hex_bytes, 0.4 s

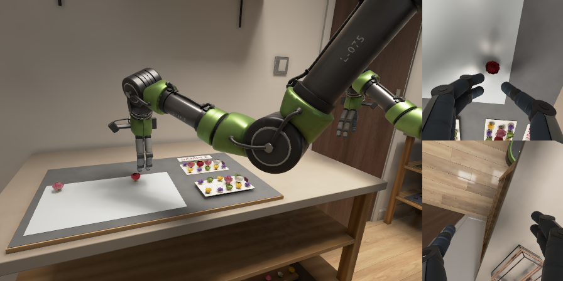R 556 214 953, 0 100 -1, -70 0 -71, 123, tips 0 -71 145, 12 70 146, -12 70 146. L -188 270 670, 1 100 0, -39 0 92, 27, tips 0 22 145, 12 -22 147, -12 -21 146. Base. Camera 337, 1 28 96, 100 -4 0

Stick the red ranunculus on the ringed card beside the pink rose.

80080080080080080003E8008008008008008008008008009067F88D9800800800C9A800800800800800800800800800800800800
